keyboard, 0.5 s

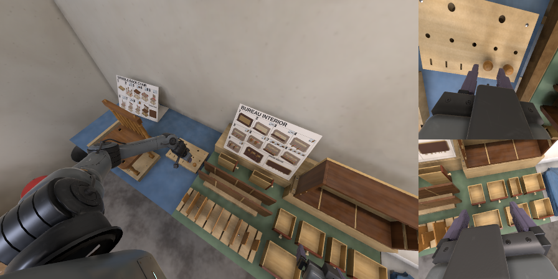R 352 611 -75, 45 80 39, 81 -18 -56, 94. L -153 913 434, 9 98 15, 86 0 -51, 44. Base. Head 46 57. Camera 996, 0 84 54, 100 0 0

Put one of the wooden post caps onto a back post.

L> d1 f32 w4
